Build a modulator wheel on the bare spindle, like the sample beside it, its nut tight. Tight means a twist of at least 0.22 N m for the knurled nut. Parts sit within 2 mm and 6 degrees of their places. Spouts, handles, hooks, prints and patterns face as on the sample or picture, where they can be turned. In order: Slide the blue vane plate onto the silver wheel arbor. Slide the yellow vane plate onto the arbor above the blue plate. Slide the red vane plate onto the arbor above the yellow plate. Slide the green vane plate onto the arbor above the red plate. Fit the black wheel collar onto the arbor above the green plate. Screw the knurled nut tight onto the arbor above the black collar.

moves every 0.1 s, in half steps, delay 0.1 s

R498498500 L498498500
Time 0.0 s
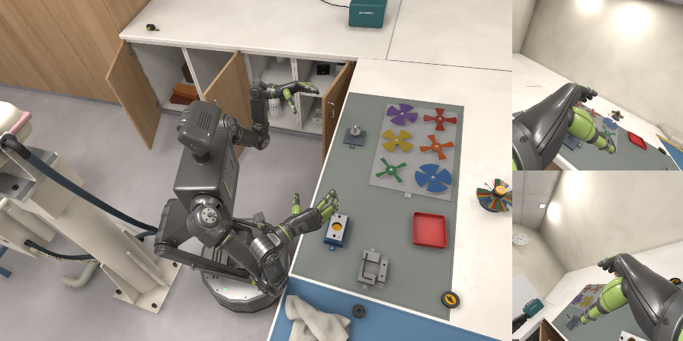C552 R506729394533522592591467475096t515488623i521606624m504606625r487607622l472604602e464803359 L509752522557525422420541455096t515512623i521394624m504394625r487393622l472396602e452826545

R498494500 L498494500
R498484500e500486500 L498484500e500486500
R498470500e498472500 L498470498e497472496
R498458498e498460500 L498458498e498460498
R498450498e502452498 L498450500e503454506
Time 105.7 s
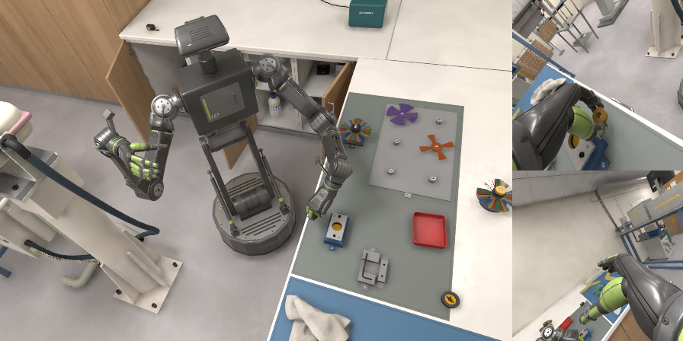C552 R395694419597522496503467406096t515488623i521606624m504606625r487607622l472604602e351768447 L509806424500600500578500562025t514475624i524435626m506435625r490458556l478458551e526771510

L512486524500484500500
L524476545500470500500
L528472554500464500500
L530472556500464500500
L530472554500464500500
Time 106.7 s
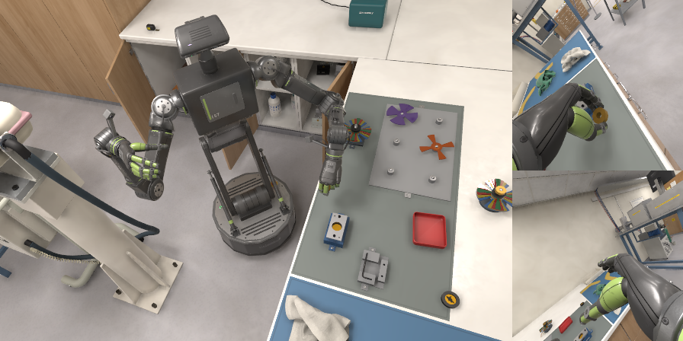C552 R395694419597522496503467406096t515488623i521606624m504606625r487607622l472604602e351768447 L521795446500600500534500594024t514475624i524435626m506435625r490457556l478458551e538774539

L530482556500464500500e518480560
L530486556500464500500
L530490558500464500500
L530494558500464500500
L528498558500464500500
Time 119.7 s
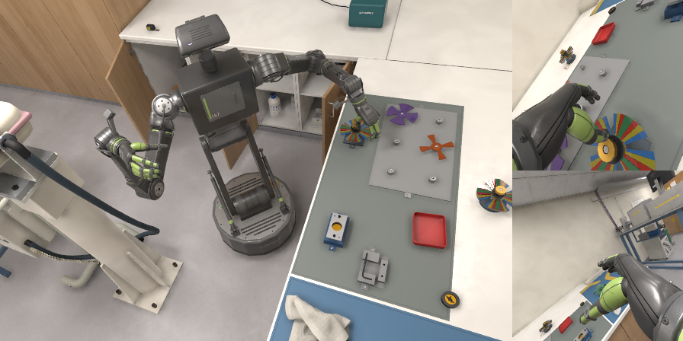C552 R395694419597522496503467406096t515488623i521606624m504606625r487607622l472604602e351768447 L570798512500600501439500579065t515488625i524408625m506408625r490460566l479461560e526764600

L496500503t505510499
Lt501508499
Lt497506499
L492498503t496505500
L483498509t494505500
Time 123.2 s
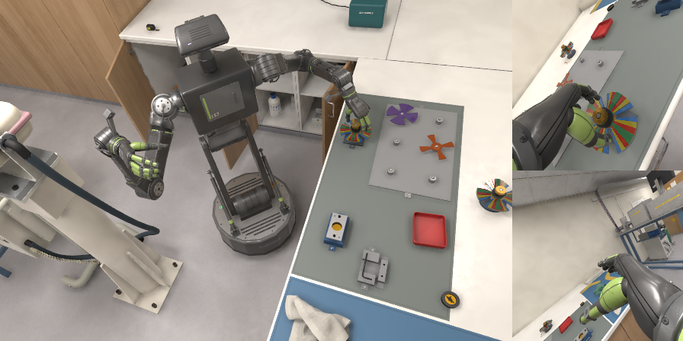C552 R395694419597522496503467406096t515488623i521606624m504606625r487607622l472604602e351768447 L563799525500600500438500579074t515498624i524408625m506408625r490460566l479461560e514768609

hold
hold
L498500502500458500500t500492500i500506500m500506500
L498500502500416500500t500486500i500512500m500512500
L498496500498400498500t500486500i500512500m500512500
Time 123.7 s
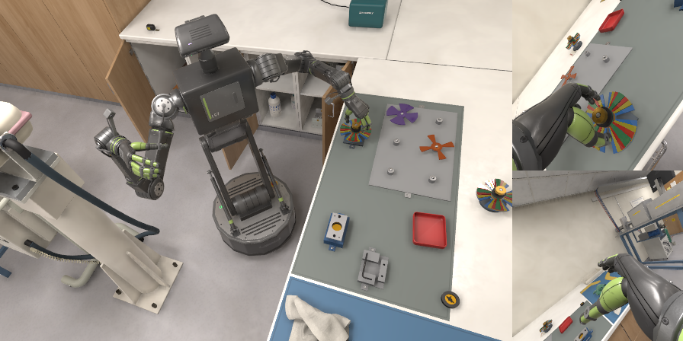C552 R395694420597522496503467406096t515488623i521606624m504606625r487607622l472604602e351768447 L563800525499600501417499556061t515491624i524414625m506414625r490460566l479461560e514771606

L500496500500406498500t500488500i500512500m500512500
L502496500500440498500t500490500i500512500m500512500
Lt500491500i500512500m500512500
Lt500492500i500512500m500512500
Lt500501500i500506500m500505500
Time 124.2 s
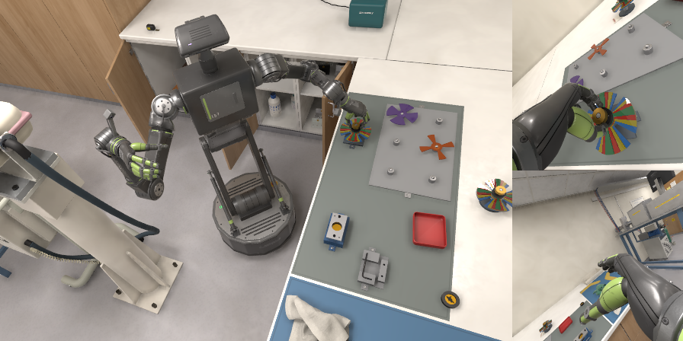C552 R395694419597522496503467406096t515488623i521606624m504606625r487607622l472604602e351768447 L563800525500600500401500514030t515477624i524432626m506432625r490460566l479461560e518776599

L498498500t501492498i499502499m500502498r500500499l500500499
Lt502478493i498508496m500508495r500500497l500500498
Lt503465487i498515494m500514493l501500497
L498496500500506500500t503467487r500500497
L500496500500534500500t503466486i498518494m499517493r500500497l501499497e488484526
L500498500500566500500t502473491i498514496m499514495r500500497
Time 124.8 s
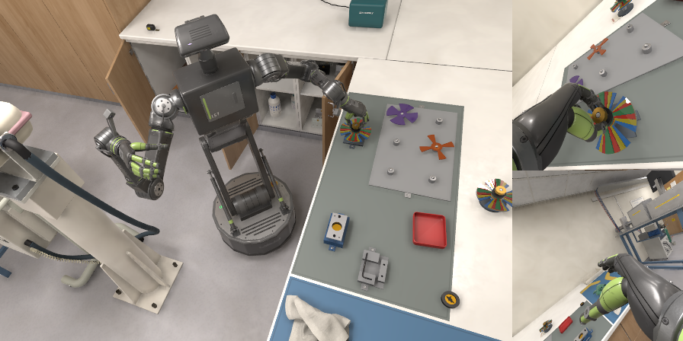C552 R395694419597522496503467406096t515488623i521606624m504606625r487607622l472604602e351768447 L563800525500600500401500516024t516474623i524434625m507434624r490460563l479461557e518775599

L498498502500580500500t502475491i498513496r500500497l500500498
L498498500500582500500t503471489i498514495m500515494r500500497l500500498
L498498500500584500500t503467487i497516494m500517493l500500498
L498498500500582500500t503469488i497515495m499516493r500499498l500499498e504480511
L498498500500582500500t502476493i498511497m499512496r500499498l500499498e513496494
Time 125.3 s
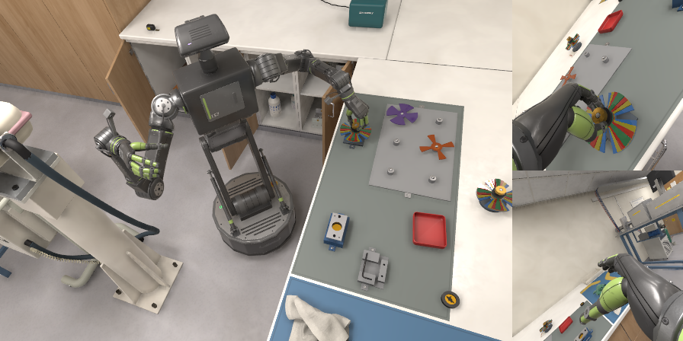C552 R395694420597522496504467406096t515488623i521606624m504606625r487607622l472604602e351768447 L563800525500600501442499581024t516474624i524435625m507434625r490460558l479460553e514766610

L498496498498578500500
L498496498498548500500t500476492r499499499l500499499
L498496498500518500500t499473491i499513496
Lt499469489i498515495m500513495r500498499l500499499
Lt499466486i498517494m500514493
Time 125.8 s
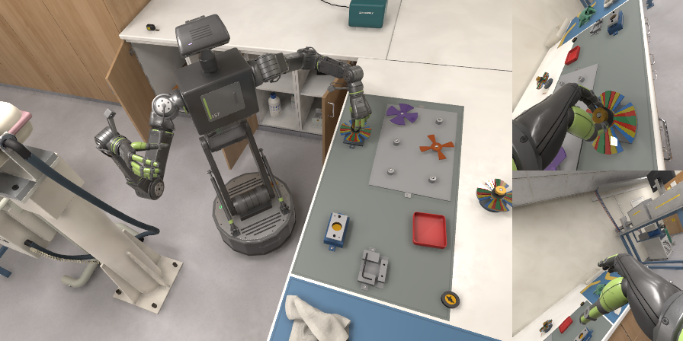C552 R395694420597522496504467406096t515488623i521606624m504606625r487607622l472604602e351768447 L563800525500600500482500598025t518475624i524434625m505435625r490459557l478459551e518765608

L496498499500506500500t499465486i498518494m500515493r500498499
L494498499500530500500
L493496497500556500500
L493498497500566500500
L494496499500570500500
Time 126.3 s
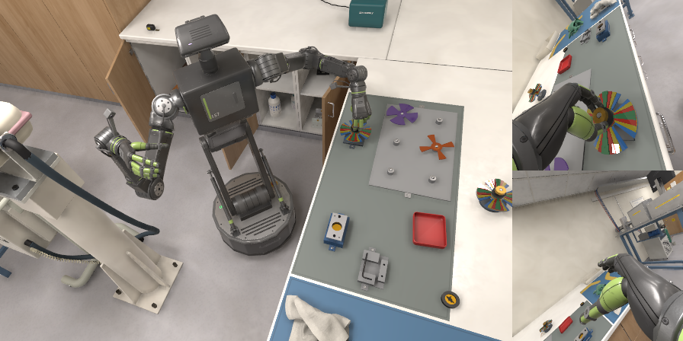C552 R395694420597522496504467406096t515488623i521606624m504606625r487607622l472604602e351768447 L563800525500600500504500600024t517474624i524435625m505436624r490457556l478458550e521763606

L492496499502572500500
L492496499502566500500t498465485m501512494
L490496502500542502500
hold
hold
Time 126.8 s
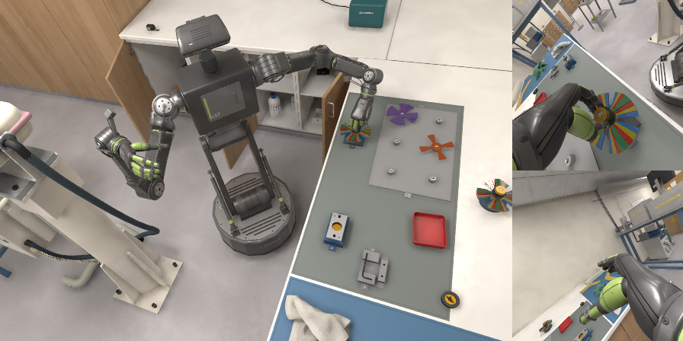C552 R396694419597522496504467406096t515488623i521606624m504606625r487607622l472604602e351768447 L564800525500600500555500583023t519474624i524434625m506438624r490457556l478458550e531758599

L488496502502524500500
L488496502502546500500t495465485m500510495
L489496504502554502500
L489496504502552502500e532464472
L489496504502534500500e521474482
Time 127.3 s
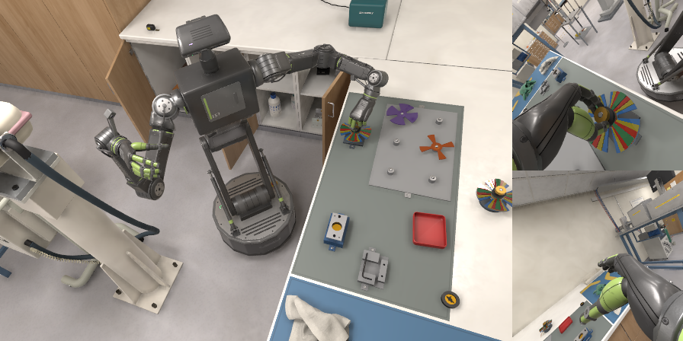C552 R396694419597522496503467406096t515488623i521606624m504606625r487607622l472604602e351768447 L564800524500600500578500563023t520474624i524433625m506439624r490457556l478458550e538752593

Lt491465485i497519493m500509496e507490495
L489496506
hold
Lt496474491i497514495m501506497
Lt496491498i499505499m501502499
Lt500501500i500499500m500499500
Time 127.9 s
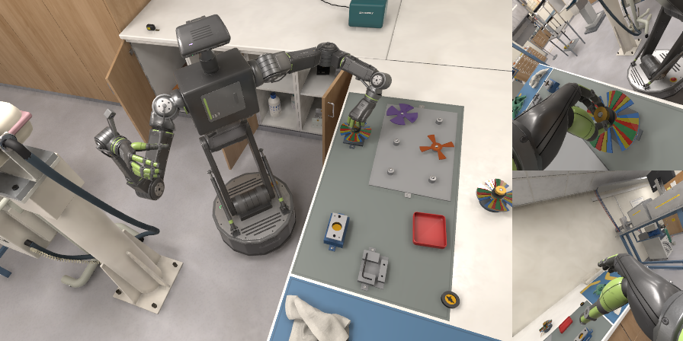C552 R395694419597522496504467406096t515488623i521606624m504606625r487607622l472604602e351768447 L563800524501600500583500556022t521474624i525434625m504439624r490457556l478458550e539751593

Lt499503500i500497500m500497500
Lt499504500i500495500m500494500
Lt497513499i500484500m501481500r500502504l501502502
Lt495523499i500480500m501474501l501502505
Lt495516500i499484500m501480501r500502507l500501504
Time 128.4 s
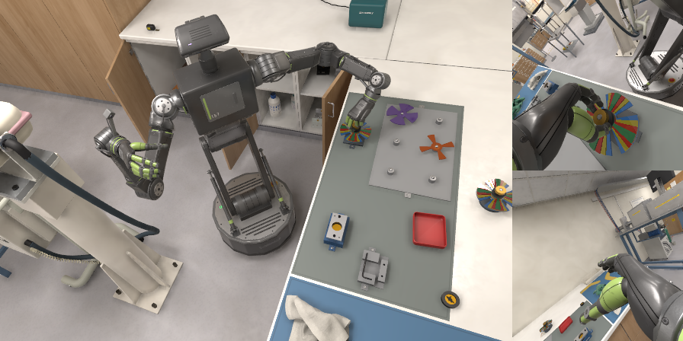C552 R395694419597522496503467406096t515488623i521606624m504606625r487607622l472604602e351768447 L562800525500600500584500555038t521481624i525426626m505431624r490457556l478459551e539751593

Lt497507500r500500504l500501506
Lt498499500m501498500r500500502
Lr500500502l501501504
hold
L498494500r500500502
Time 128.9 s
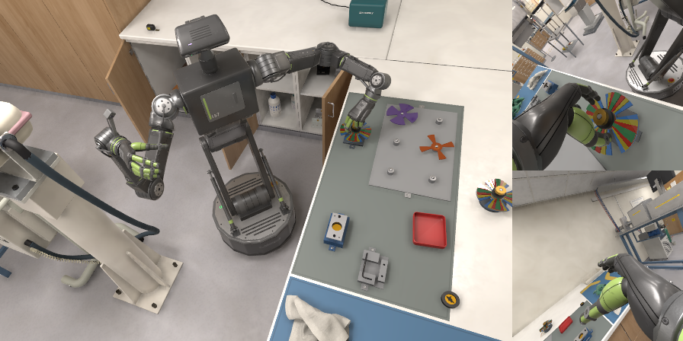C552 R395694419597522496504467406096t515488623i521606624m504606625r487607622l472604602e351768447 L562800525500600500584500555070t515496624i524411626m506411625r490459564l479461559e539751592

L498484500r500500502
L496468501
L492448501r500501501
L486434502
L470428501
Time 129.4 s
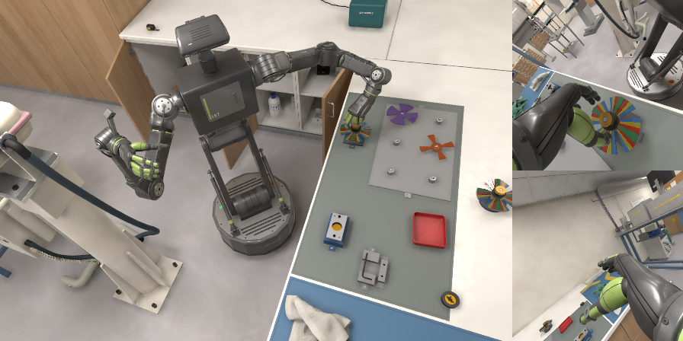C552 R395694419597522496504467406096t515488623i521606624m504606625r487607622l472604602e351768447 L561789525501600500584499555070t515496624i524411626m506411625r490460566l479461560e539751593

L453430500
L447438501e493502509
L450446503e495500507
L468468502
hold
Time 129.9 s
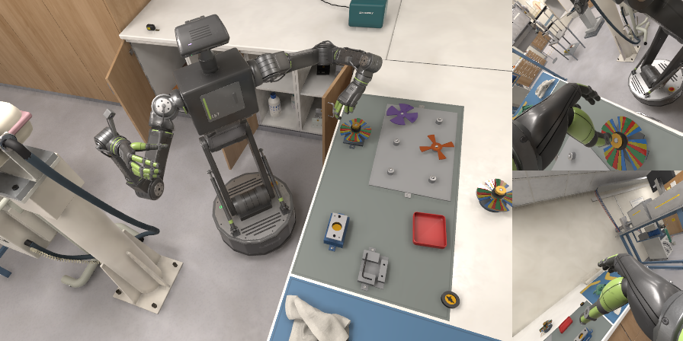C552 R395694419597522496504467406096t515488623i521606624m504606625r487607622l472604602e351768447 L550775525501600500584499555070t515496624i524411626m506411625r490460566l479461560e538751594

L498498500
hold
hold
hold
hold
